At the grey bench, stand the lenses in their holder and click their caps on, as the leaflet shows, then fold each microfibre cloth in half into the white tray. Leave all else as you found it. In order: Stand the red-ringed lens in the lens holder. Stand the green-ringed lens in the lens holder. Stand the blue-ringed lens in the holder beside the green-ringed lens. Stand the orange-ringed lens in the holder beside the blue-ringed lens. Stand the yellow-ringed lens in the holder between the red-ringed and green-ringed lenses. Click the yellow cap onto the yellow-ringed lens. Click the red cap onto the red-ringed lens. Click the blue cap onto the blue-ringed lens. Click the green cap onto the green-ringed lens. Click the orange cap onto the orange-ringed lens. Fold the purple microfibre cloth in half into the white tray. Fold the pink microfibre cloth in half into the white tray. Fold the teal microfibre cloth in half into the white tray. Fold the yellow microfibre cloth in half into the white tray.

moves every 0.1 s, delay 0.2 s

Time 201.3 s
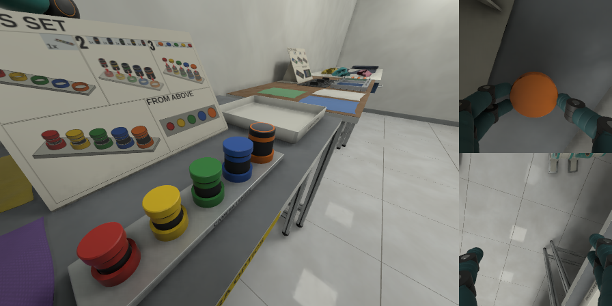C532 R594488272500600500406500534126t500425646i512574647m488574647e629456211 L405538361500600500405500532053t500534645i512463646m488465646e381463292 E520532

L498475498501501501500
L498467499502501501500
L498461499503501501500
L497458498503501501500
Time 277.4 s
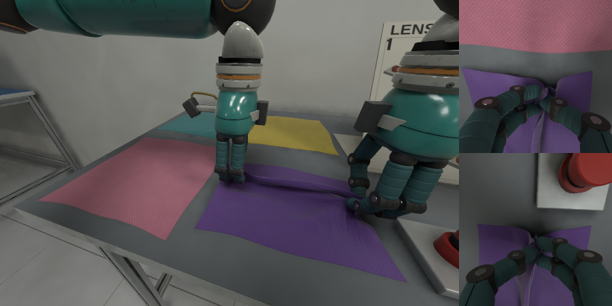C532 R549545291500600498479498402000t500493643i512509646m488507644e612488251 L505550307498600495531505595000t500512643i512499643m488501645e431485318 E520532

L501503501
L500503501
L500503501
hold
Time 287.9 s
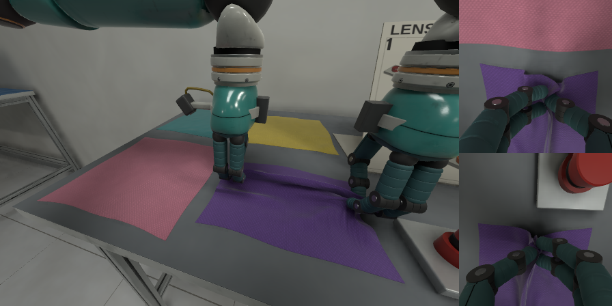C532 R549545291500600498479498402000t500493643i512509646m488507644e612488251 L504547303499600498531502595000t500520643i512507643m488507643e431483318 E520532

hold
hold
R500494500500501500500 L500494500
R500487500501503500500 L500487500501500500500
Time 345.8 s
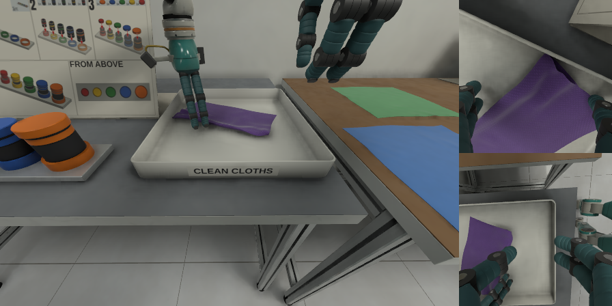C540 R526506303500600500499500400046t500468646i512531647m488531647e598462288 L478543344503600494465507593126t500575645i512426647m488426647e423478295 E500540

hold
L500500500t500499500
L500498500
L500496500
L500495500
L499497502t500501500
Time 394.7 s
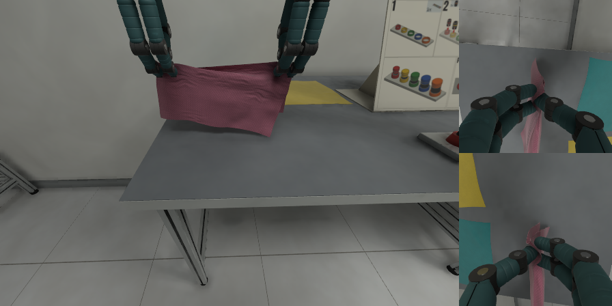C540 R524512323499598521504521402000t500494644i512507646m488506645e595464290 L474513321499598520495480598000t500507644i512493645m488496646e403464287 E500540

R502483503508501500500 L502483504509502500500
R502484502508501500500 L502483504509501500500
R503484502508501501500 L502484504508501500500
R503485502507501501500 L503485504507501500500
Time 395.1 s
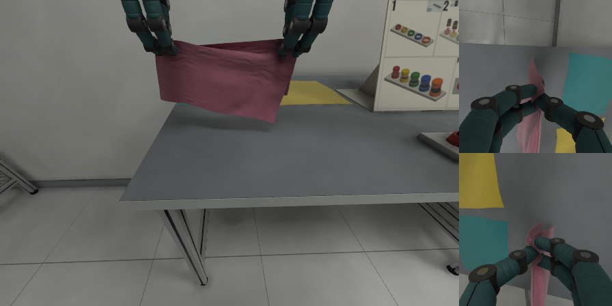C540 R525505324500595531503531405000t500494644i512507646m488506645e597461289 L475507323500595531498469595000t500507644i512494645m488496646e403461286 E500540

R502487502506501500500 L502487504507501501500
R501491502505501500500 L501491502505501501500
R500496501 L500496501502500500500
R500499500
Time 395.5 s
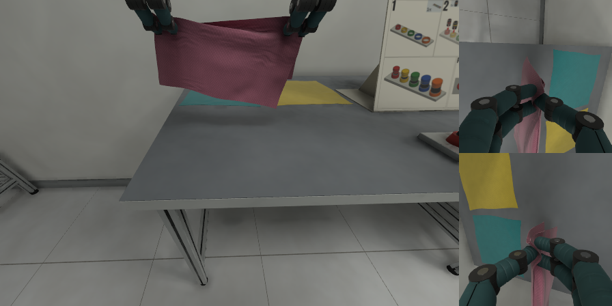C540 R526499326499591541501541409000t500494644i512507646m488506645e598458288 L476500325499591541499459591000t500507644i512494645m488496646e403458286 E500540

hold
hold
hold
L500500500
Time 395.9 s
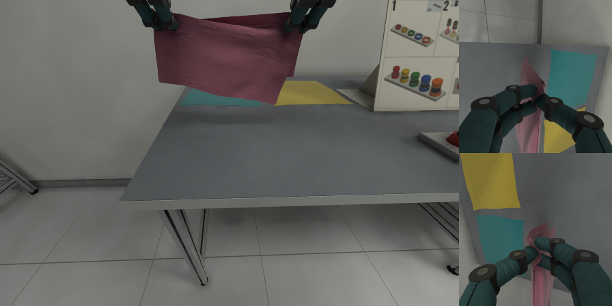C540 R526499326499591542501542409000t500494644i512507646m488506645e599457288 L476500325499591542499458591000t500507644i512494645m488496646e403458286 E500540

hold
hold
hold
hold
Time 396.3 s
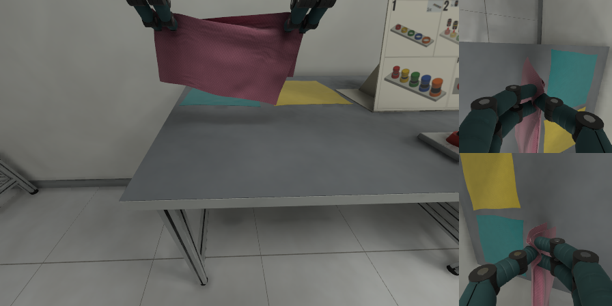C540 R526499326500591542501542409000t500494644i512507646m488506645e599457288 L476500325499591542499458591000t500507644i512494645m488496646e403458286 E500540

hold
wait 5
B500499500
B500497500
B500496500
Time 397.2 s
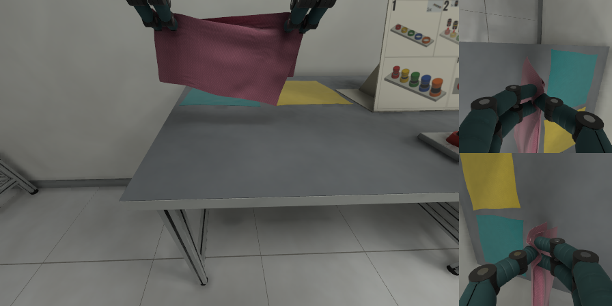C540 R526499326500591542501542409000t500494644i512507646m488506645e599457288 L476500325500591542499458591000t500507644i512494645m488496646e403458286 E500540

B500495500
B500493500
L500500500 B501492500
B501491500
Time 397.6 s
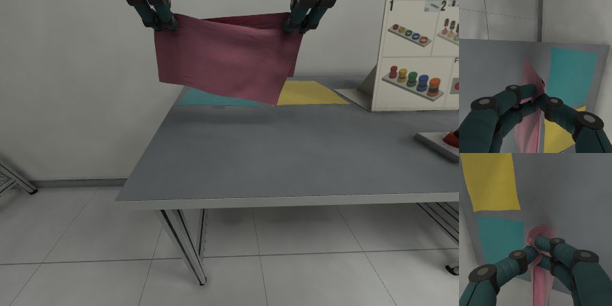C540 R526499326500591542501542409000t500494644i512507646m488506645e599457288 L476500325500591542499458591000t500507644i512494645m488496646e403458286 E500540

B501489501
B500487501
B500486500
B501485500
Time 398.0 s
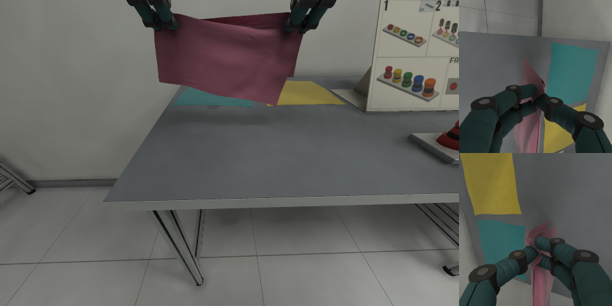C540 R528498326500591542499542409000t500494644i512507646m488506645e599456287 L478499327500591542501458591000t500507644i512494645m488496646e404457289 E500540

B501484500
B501482501
B501481501
B501480500
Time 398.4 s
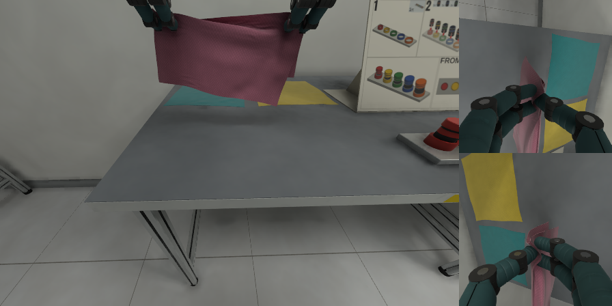C540 R530499324501591542498542409000t500494644i512507646m488506645e601458285 L480500325501591542501458591000t500507644i512494645m488496646e406458288 E500540

B501479500
B501477501
B501476501
B501475500
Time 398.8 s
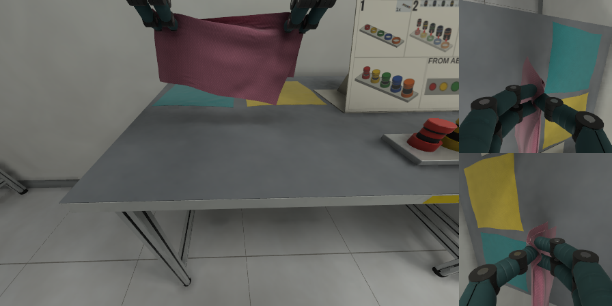C540 R528498328500591542499542409000t500494644i512507646m488506645e599456289 L478499329500591542501458591000t500507644i512494645m488496646e403457291 E500540

B502474500
B502473501
B501472501
B501471501
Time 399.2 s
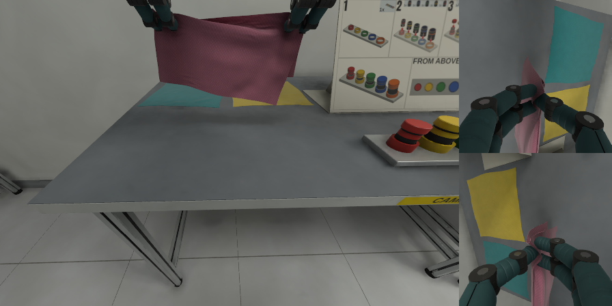C540 R527499325500591542499542409000t500494644i512507646m488506645e597457286 L477500326500591542501458591000t500507644i512494645m488496646e402458289 E500540

B502469501
B502469501
B502468501
B502467500
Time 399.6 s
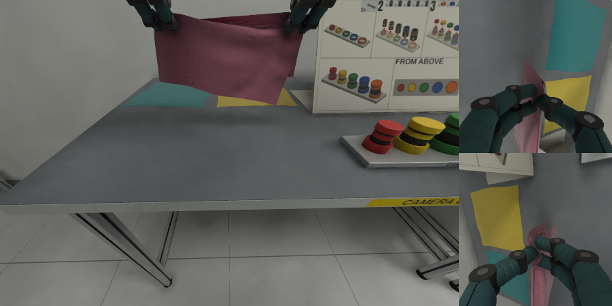C540 R529499330500591542499542409000t500494644i512507646m488506645e599458291 L479500331500591542501458591000t500507644i512494645m488496646e404458293 E500540

B501466500
B501465501
B502465501
B502464501
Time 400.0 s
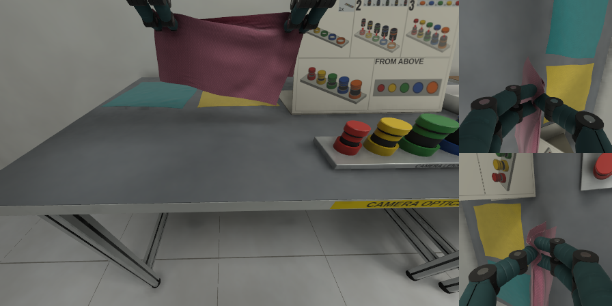C541 R528498327500591542500542409000t500494644i512507646m488506645e601456289 L478499327500591542500458591000t500507644i512494645m488496646e405457289 E500540

B502463501
B502463501
B502463501
B502462501
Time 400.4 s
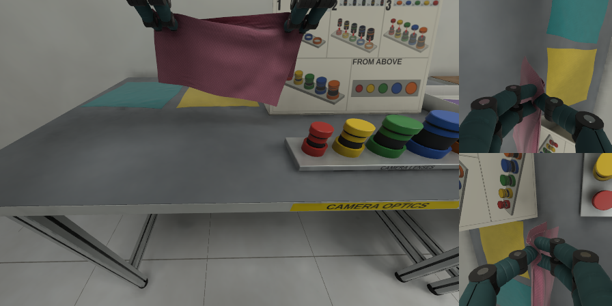C540 R529499325500591542501542409000t500494644i512507646m488506645e600458287 L479500324500591542499458591000t500507644i512494645m488496646e404458286 E500540

B502461501
B502461501
B502460501
B502460501
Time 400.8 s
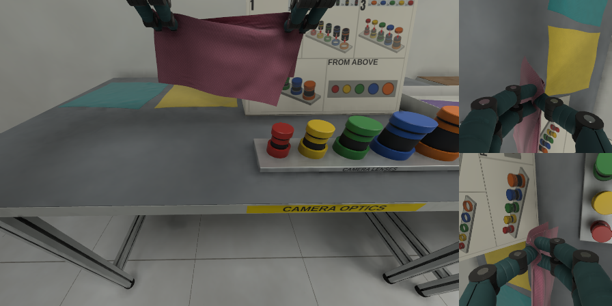C540 R531498327499591542501542409000t500494644i512507646m488506645e604457289 L481499326499591542499458591000t500507644i512494645m488496646e409457287 E500540

B502460501
B502460501
B502460501
B502460501
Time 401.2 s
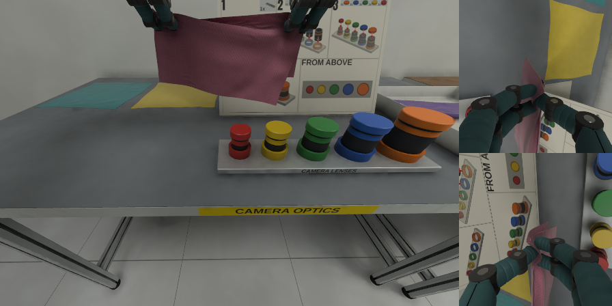C540 R528499328500591542499542409000t500494644i512507646m488506645e598457289 L478500328500591542501458591000t500507644i512494645m488496646e403458290 E500540

B502459501
B502459501
B502459501
B502459501
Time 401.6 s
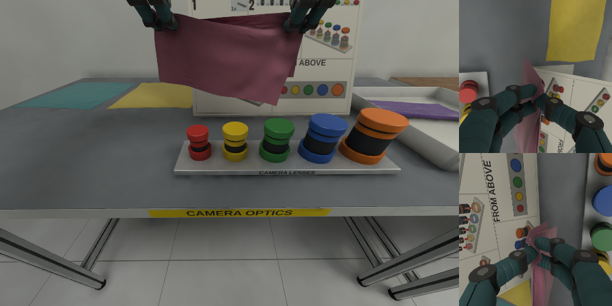C540 R523496328500591542499542409000t500494644i512507646m488506645e593455289 L473498328500591542501458591000t500507644i512494645m488496646e398455291 E500540

B502460501
B502460501
B502460501
B502460501
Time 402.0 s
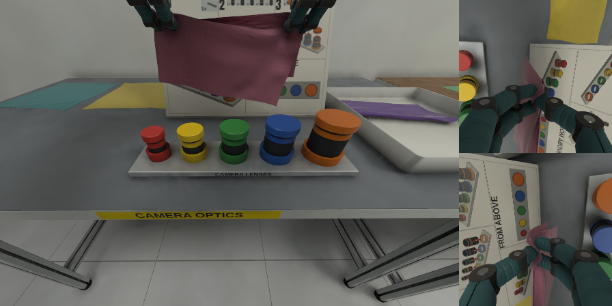C540 R530497323500591542500542409000t500494644i512507646m488506645e603456285 L480498323500591542500458591000t500507644i512494645m488496646e407456285 E500540

B502461501
B502461501
B502462501
B502462501
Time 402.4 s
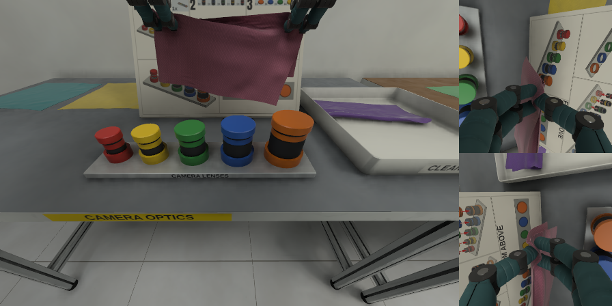C540 R530499326500591542499542409000t500494644i512507646m488506645e602457287 L480500326500591542501458591000t500507644i512494645m488496646e407458289 E500540

B502462501
B502463501
B502464500
B502465500
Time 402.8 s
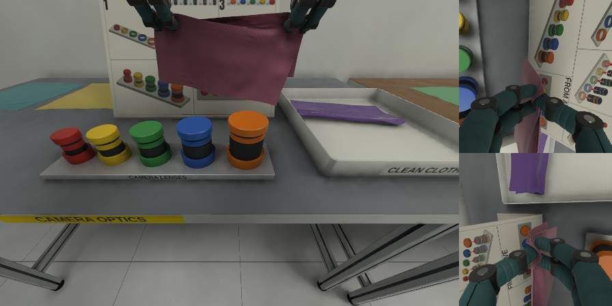C540 R528500326500591542500542409000t500494644i512507646m488506645e599458287 L478501326500591542500458591000t500507644i512494645m488496646e403459288 E500540

B502465501
B502466501
B502467501
B502468501
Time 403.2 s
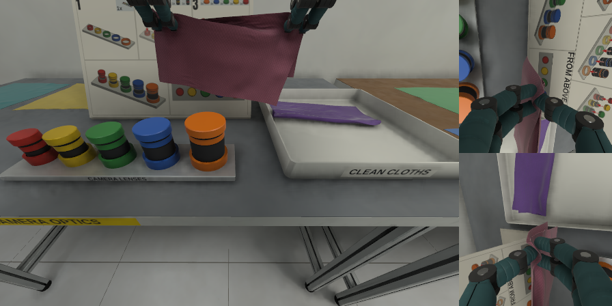C540 R527499328500591542501542409000t500494644i512507646m488506645e598457290 L477500327500591542499458591000t500507644i512494645m488496646e403458288 E500540

B501468501
B501469501
B502470501
B502472500
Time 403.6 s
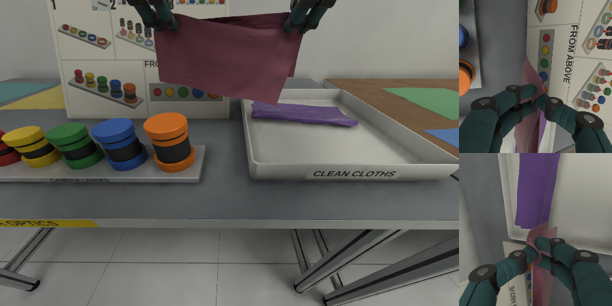C541 R527500326500591542500542409000t500494644i512507646m488506645e598459288 L477501326500591542500458591000t500507644i512494645m488496646e403459287 E500540

B501473500
B501474501
B501474501
B501475501
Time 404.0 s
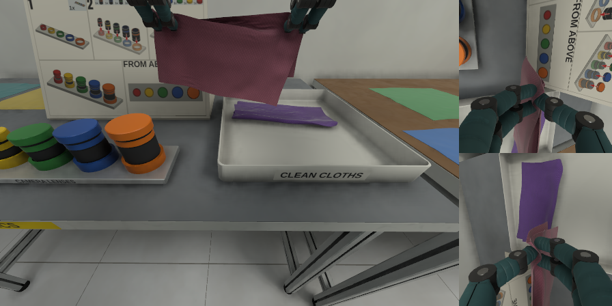C540 R528499326500591542499542409000t500494644i512507646m488506645e599458287 L478500327500591542501458591000t500507644i512494645m488496646e403458289 E500540

B502477500
B502478500
B501479501
B501481501
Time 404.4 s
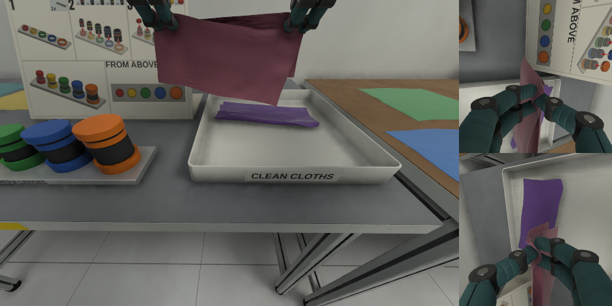C540 R526498326500591542500542409000t500494644i512507646m488506645e597457288 L476499326500591542500458591000t500507644i512494645m488496646e402457288 E500540

B501482500
B501483500
B500484501
B500486501
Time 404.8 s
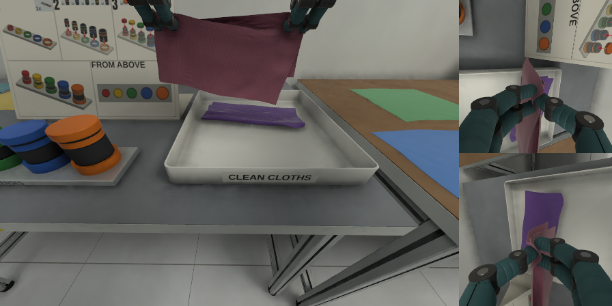C540 R527498325500591542499542409000t500494644i512507646m488506645e599457286 L477499325500591542501458591000t500507644i512494645m488496646e403457288 E500540

B501487500
B501489500
B501490500
B500491500
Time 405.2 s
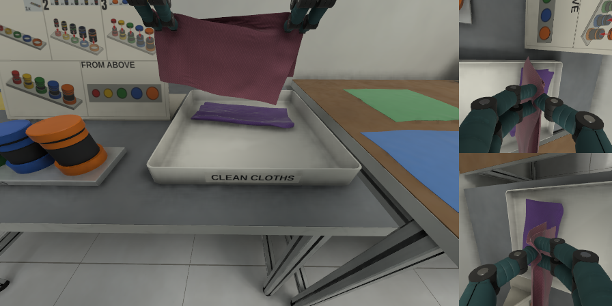C540 R529501332500591542501542409000t500494644i512507646m488506645e602459294 L479502331500591542499458591000t500507644i512494645m488496646e406460293 E500540

B500493500
B500494500
B500496500
B500497500
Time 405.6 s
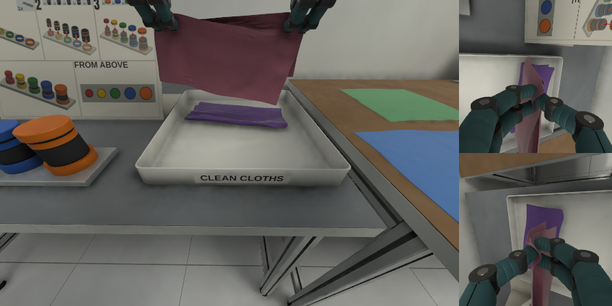C540 R527498327500591542500542409000t500494644i512507646m488506645e599457288 L477499327500591542500458591000t500507644i512494645m488496646e404457289 E500540

hold
hold
hold
hold
